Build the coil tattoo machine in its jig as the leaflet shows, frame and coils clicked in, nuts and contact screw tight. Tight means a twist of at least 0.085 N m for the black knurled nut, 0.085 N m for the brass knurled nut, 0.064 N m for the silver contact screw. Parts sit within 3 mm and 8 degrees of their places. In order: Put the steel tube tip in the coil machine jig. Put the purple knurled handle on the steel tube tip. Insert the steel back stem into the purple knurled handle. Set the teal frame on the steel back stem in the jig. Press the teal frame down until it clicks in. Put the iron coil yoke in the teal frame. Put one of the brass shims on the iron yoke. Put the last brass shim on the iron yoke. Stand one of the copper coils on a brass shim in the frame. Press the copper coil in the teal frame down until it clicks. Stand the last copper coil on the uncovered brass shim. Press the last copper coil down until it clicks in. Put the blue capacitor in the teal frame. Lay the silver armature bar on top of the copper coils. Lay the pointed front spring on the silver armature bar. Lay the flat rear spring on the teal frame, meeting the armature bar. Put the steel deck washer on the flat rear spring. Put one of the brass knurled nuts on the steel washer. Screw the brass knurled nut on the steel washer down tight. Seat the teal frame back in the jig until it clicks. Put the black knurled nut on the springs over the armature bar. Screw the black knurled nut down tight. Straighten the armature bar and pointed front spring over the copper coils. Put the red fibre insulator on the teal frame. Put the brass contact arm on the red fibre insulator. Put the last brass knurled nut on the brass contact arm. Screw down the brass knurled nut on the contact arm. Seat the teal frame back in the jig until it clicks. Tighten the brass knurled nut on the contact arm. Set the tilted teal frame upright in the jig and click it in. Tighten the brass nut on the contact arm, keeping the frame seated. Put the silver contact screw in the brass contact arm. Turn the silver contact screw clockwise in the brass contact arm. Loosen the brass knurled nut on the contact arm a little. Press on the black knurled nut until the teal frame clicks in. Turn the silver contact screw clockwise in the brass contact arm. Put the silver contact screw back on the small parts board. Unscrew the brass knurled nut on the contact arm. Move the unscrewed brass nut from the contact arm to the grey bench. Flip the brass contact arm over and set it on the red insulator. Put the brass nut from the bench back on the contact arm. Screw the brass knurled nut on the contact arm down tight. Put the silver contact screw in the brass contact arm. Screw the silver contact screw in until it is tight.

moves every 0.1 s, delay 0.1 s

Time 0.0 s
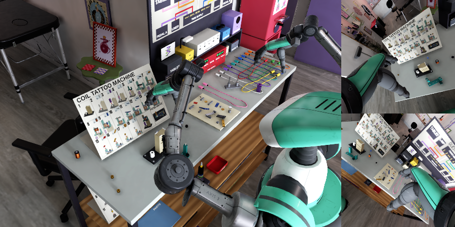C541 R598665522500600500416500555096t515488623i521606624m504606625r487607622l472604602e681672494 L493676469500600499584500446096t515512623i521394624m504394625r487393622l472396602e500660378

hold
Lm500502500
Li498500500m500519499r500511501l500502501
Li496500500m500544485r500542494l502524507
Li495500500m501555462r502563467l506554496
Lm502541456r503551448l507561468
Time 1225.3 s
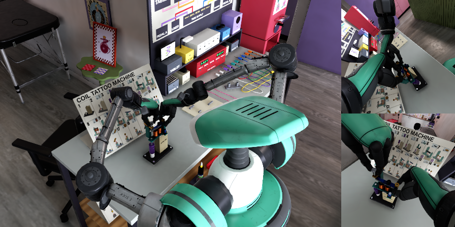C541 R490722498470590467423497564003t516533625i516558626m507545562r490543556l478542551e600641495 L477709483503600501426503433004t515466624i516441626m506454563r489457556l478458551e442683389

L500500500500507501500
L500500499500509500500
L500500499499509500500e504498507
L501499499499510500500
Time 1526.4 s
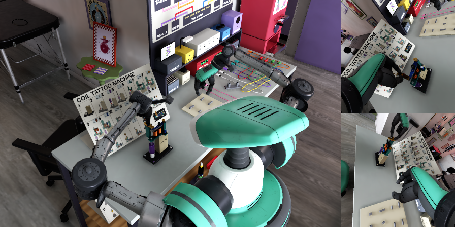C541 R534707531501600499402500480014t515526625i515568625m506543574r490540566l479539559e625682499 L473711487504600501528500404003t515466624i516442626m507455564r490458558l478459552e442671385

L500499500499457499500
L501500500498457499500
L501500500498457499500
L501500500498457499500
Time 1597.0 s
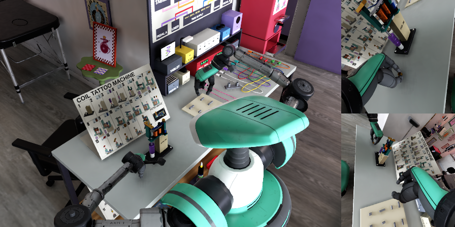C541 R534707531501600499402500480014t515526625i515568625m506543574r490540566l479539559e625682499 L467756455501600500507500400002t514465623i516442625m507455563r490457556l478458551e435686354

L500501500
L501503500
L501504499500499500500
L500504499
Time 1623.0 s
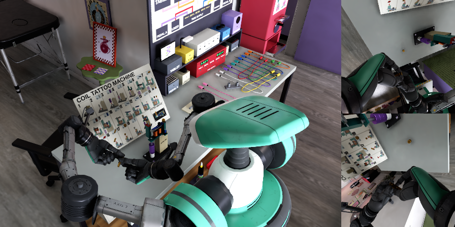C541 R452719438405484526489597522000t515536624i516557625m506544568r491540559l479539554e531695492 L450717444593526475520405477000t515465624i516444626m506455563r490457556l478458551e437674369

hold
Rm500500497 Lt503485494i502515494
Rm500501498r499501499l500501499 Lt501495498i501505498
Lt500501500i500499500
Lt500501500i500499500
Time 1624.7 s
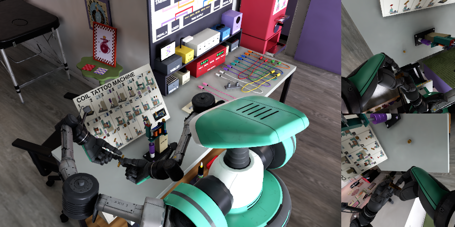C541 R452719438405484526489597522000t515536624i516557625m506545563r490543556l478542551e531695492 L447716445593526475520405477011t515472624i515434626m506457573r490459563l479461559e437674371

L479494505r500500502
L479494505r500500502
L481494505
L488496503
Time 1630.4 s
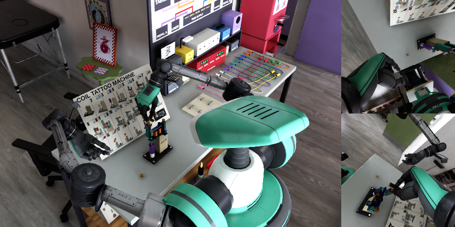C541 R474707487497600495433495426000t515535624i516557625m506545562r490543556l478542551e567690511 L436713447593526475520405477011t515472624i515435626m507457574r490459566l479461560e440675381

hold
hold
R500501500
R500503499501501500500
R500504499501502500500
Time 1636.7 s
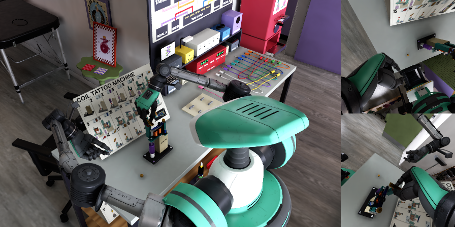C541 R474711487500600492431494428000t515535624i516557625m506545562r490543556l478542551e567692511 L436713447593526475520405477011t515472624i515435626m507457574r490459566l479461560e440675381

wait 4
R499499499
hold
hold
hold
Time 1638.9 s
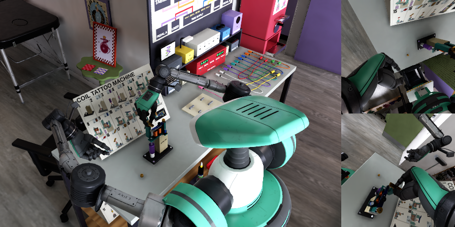C541 R474713487500600492431494428000t515535624i516557625m506545562r490543556l478542551e567693511 L436713447593526475520405477011t515472624i515435626m507457574r490459566l479461560e440675381

R500502500
R500502500
hold
R500501500
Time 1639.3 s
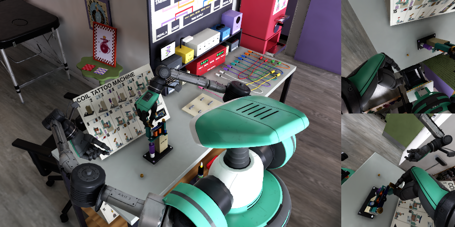C541 R474714487500600492431494428000t515535624i516557625m506545562r490543556l478542551e567693511 L436713447593526475520405477011t515472624i515435626m507457574r490459566l479461560e440675381

R500501500
hold
hold
R501500499
hold
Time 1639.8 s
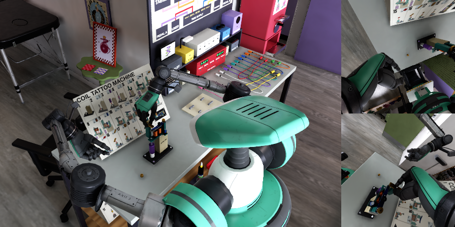C541 R474714487500600492431494428000t515535624i516557625m506545562r490543556l478542551e567694511 L436713447593526475520405477011t515472624i515435626m507457574r490459566l479461560e440675381

hold
hold
R500500500
hold
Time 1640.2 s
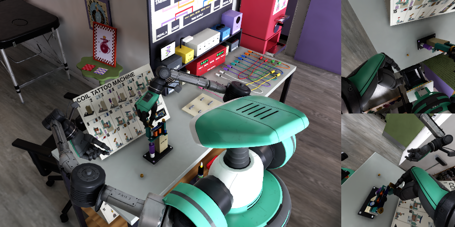C541 R474715487500600492431494428000t515535624i516557625m506545562r490543556l478542551e567694511 L436713447593526475520405477011t515472624i515435626m507457574r490459566l479461560e440675381

hold
hold
hold
R500501500t501511497i501490497
Rt500502500i500498500
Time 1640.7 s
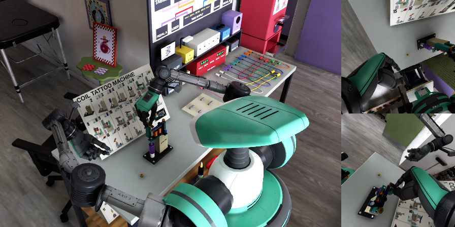C541 R474715487500600492431494428000t515535624i516557625m506545562r490543556l478542551e567694511 L436713447593526475520405477011t515472624i515435626m507457574r490459566l479461560e440675381

Rt500499500i500501500
R500500500500500499500t500499500i500501500
Rt500498499i500502499
Rt500498500i500502500
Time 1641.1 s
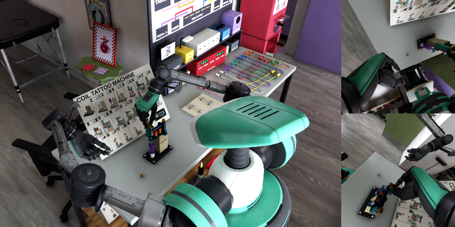C541 R474715487500600492431495428003t515534625i516559626m506545562r490543556l478542551e567694511 L436713447593526475520405477011t515472624i515435626m507457574r490459566l479461560e440675381

Rt500494500i499506500m500499503r500498502l500499502
Rt500495500i499506500m500499504r500499504l500499503
Rt500497500i499504500m500499508r500497505l501498506
Rm500500505r500499506l500499503
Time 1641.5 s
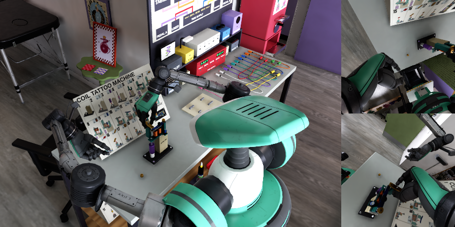C541 R474715487501600492431495428010t515529625i515564625m506544565r490541558l478541552e567694511 L436713447593526475520405477011t515472624i515435626m507457574r490459566l479461560e440675381

R501498499m500500503r500500504
R501493499m500500502r500500504l500500502
R500486500m500500502r500500502e499493500
R500480500m500500502r500500502e497489500
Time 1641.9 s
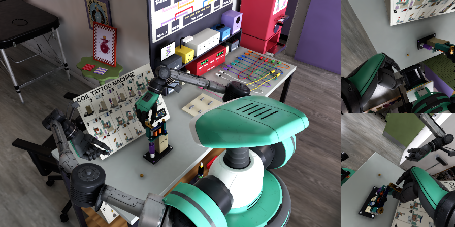C541 R474713487501600492431495428011t515528625i515566625m507543570r490540564l478540557e566693511 L436713447593526475520405477011t515472624i515435626m507457574r490459566l479461560e440675381

R500481500m500500502l500500502e497490500
R500489500m500500502r500500501
R500496500m500500502
Rl501499501
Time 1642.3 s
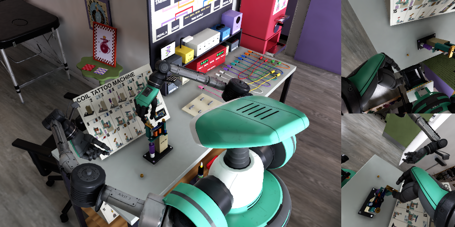C541 R474707487501600492431495428011t515528625i515566625m507543573r490540566l478540559e566690511 L436714447593526475520405477011t515472624i515435626m507457574r490459566l479461560e440675381

hold
Rt500499500i500501500
R502499501500503500500t500498500i500502500 L504502500500501503500
R504499502501507500500 L508504500500502507500e499490492
R507498503501512500500 L513507500501503511500
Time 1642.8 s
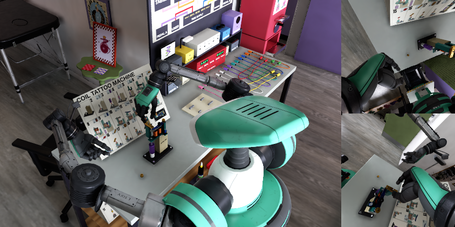C541 R474707487501600492429495429013t515527625i515567625m507543574r490540566l479539560e566690511 L437714447592528474522405477011t515472624i515435626m507457574r490459566l479461560e440675381

R509497503502514500500 L517509501501504514500
R510496504502516500500 L518509501501506515500
R509497504502516499500 L517509501502507515500
R509498504502516499500 L516509501504507514500
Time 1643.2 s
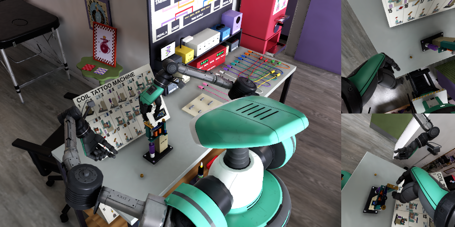C541 R477706488500600495417497445014t515526625i515567625m507543574r490540566l479539560e573689512 L443718448584545469538411474011t515472624i515435626m507457574r490459566l479461560e439670376

R508497504502516499500 L516510501505508514500
R509497504502516499500e518492501 L515509501505508513500
R510497505502516500500 L515509501505508513500
R510498506501516500500 L514509501506509512500
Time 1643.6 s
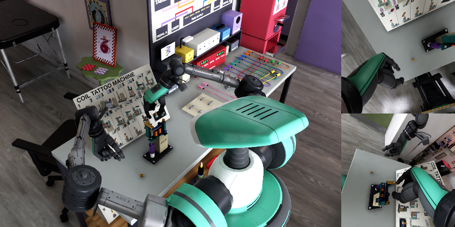C541 R481705490500600497406499465014t515526625i515567625m507543574r490540566l479539560e579687513 L449723448570562464550422463011t515472624i515435626m507457574r490459566l479461560e439667372

R510499506500516500500 L514510501507509512500
R508500506498515500500 L513509502507509511500
R507500505496514501500 L513509502507510511500
R506501505494514502500 L512509502508510510500e501494494
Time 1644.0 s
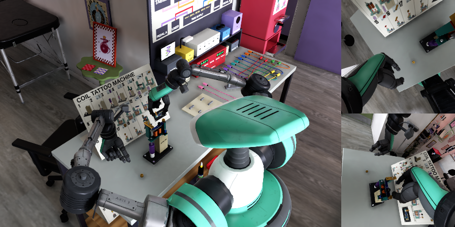C541 R484705493499600496401499486014t515526625i515567625m507543574r490540566l479539560e586686513 L454727448554575462556434450011t515472624i515435626m507457574r490459566l479461560e439665369

R507501506493514503500 L512509502508510509500
R507502506493514503500 L511508502508511509500
R508502506493514502500 L511509502508511509500
R507502507493514502500 L510509502509511508500
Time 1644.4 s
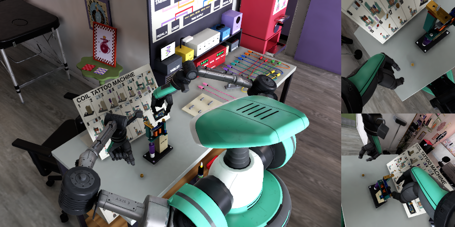C541 R487706495493599486400494508014t515526625i515567625m507543574r490540566l479539560e594687512 L458732450535586464555450433011t515472624i515435626m507457574r490459566l479461560e440663367

R507502507493514503500 L509509502509511507500
R507502506493515503500 L508509502509511507500
R508502506493515502500 L508508502510511507500
R508502506493514502500 L508508502510512506500
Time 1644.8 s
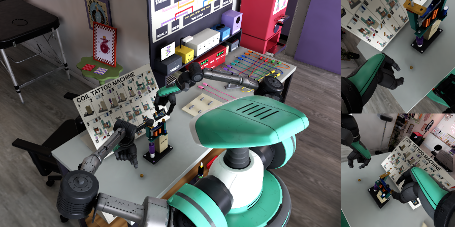C541 R490706497487597480404493526014t515526625i515567625m507543574r490540566l479539560e599687511 L461736451523593470548463421011t515472624i515435626m507457574r490459566l479461560e439663365

R507502506493514502500 L507509503510512506500e499502493
R507502506493514502500 L507509503509512505500
R507502506493514502500 L506508503510512505500
R507502506493514503500 L506508502510512504500
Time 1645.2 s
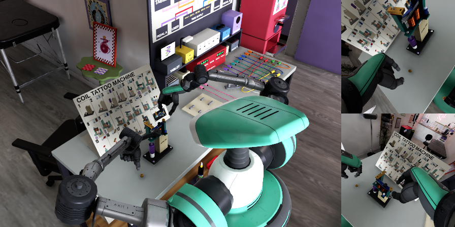C541 R492707499479594473411493546014t515526625i515567625m507543574r490540566l479539560e605687509 L463739452512597480536477410011t515472624i515435626m507457574r490459566l479461560e439664362

R506502504493514503500 L506509502510512504500
R506504504494513502500 L506509502510512504500
R505506504494512502500 L505509502510512504500
R502512501496508501500 L504509502510512503500
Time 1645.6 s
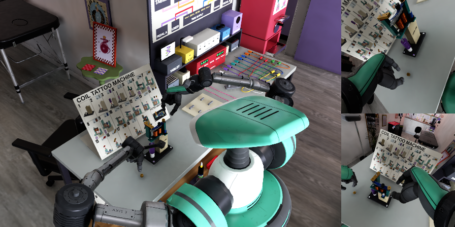C541 R494708501471591470422495562014t515526625i515567625m507543574r490540566l479539560e611687507 L465743454503600493521492403011t515472624i515435626m507457574r490459566l479461560e437668358

R497517497 L504509502509511503500
R496515495500501500500 L502515501506508502500
R497507497 L501520501e498508501
L501517500501501500500
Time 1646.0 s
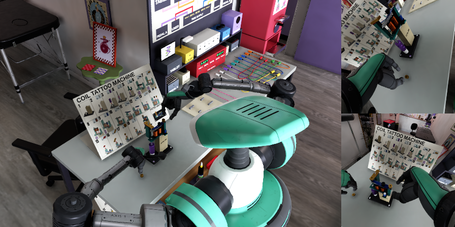C541 R494714500468590469425496566014t515526625i515567625m507543574r490540566l479539560e612688507 L466748455500600503508503400011t515472624i515435626m507457574r490459566l479461560e436673355

hold
hold
hold
hold
hold
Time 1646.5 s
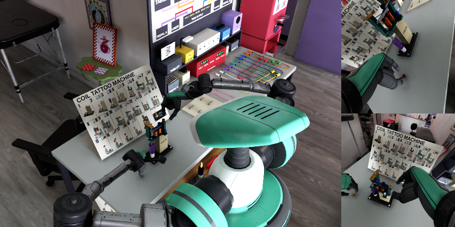C541 R494714500468590469425496566014t515526625i515567625m507543574r490540566l479539560e612688507 L467751455500600503507503400011t515472624i515435626m507457574r490459566l479461560e436674356

L499508500
L499515500500500499500
L499518500
R500500500 L500515500
L501509500
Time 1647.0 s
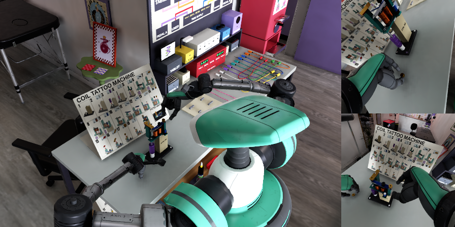C541 R494714500468590469425496566014t515526625i515567625m507543574r490540566l479539560e612688507 L466756455501600503507503400011t515472624i515435626m507457574r490459566l479461560e436677356

hold
hold
Lt500495500i500505500
hold
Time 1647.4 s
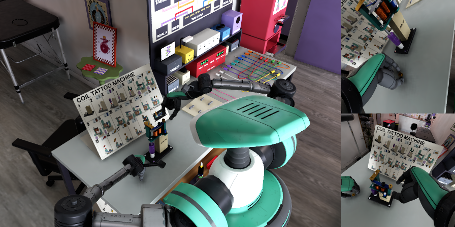C541 R494714500468590469425496566014t515526625i515567625m507543574r490540566l479539560e612688507 L467758455501600503507503400011t515472624i515435626m507457574r490459566l479461560e436678357

Li500506500
Lt500495500i500506500
Lt500495500i501506500
Lt500495500
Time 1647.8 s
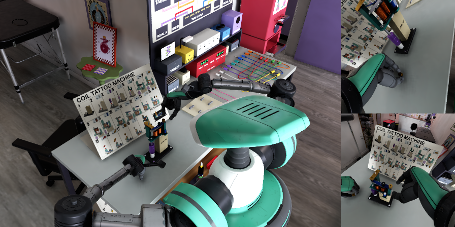C541 R494714500468590469425496566014t515526625i515567625m507543574r490540566l479539560e612688507 L467758455501600503507503400004t515468625i516441626m507457574r490459566l479461560e436678357

Lt501496498i501505498
Lt501491497i501509497m500500498r500500498l500500498
Lt502487495i502512495m500500497r500500497
Lm500500497l501500497
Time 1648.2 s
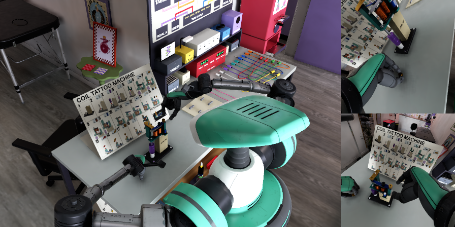C541 R494714500468590469425496566014t515526625i515567625m507543574r490540566l479539560e612688507 L467758455501600503507503400003t515467624i516443626m507457573r490459565l479461559e436678357

Li502512496m500500497r500500497
Lt501488497m500500497r500500497l501499497
Lm500500497
Lm500500497r500500497l500500498
